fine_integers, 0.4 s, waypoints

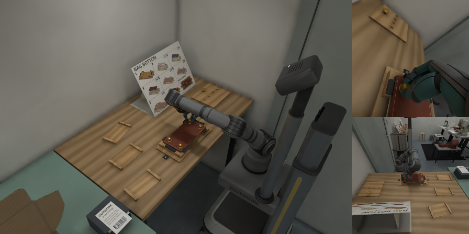R 427 100 55, 0 0 -100, -44 -90 0, 9, tips 13 28 105, 21 50 105, 5 50 105. Base. Camera -179 1008 1006, 46 -60 -65, -79 -62 1
42676,9961,5495,-30596,7062,-7,916,1285,2808,10451,2071,4987,10523,529,4981,10483,0,0,0

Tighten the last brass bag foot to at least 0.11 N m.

42691,9976,5646,-31092,4141,54,1218,1281,2695,10453,2099,5217,10525,528,5192,10481,0,-4,0
